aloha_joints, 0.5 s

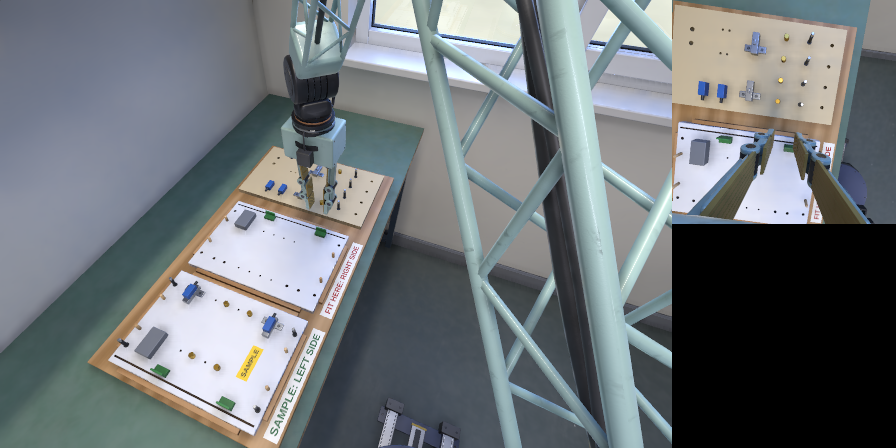R joints -42 40 107 0 33 42, 581 504 120, 0 0 -100, 0 -100 0, 38. Torso joints 126. Camera 50 238 750, 59 24 -77, 38 -93 0
[-0.741, 0.692, 1.866, 0.000, 0.580, 0.741, 0.22, 0.126]

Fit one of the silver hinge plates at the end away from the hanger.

[-0.702, 0.825, 1.531, -0.004, 0.785, 0.713, 0.22, 0.126]
